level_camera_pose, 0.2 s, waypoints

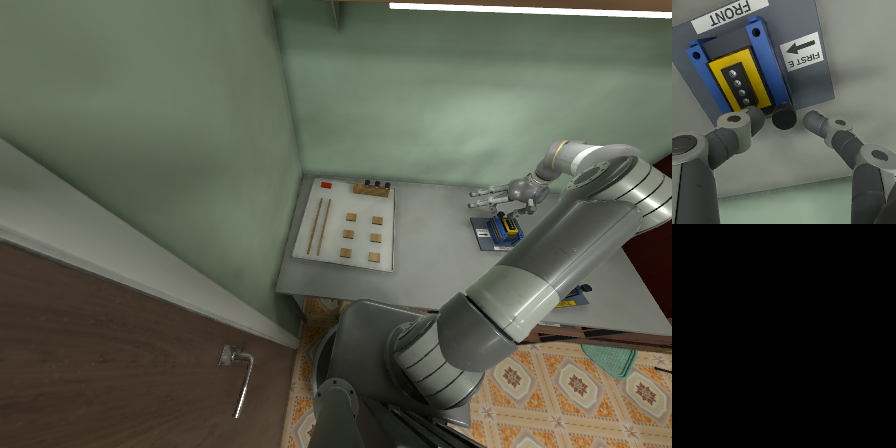R 661 723 509, 0 100 0, -92 0 40, 37, tips 0 -31 176, 30 126 155, 0 29 178, -30 126 155. Base. Camera 836, 0 85 53, 100 0 0
R665681377500600500408500540037t500500500i500500500m500500500r500500500 B500500500

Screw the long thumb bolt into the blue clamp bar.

R665681377500600500400500496036m500501500
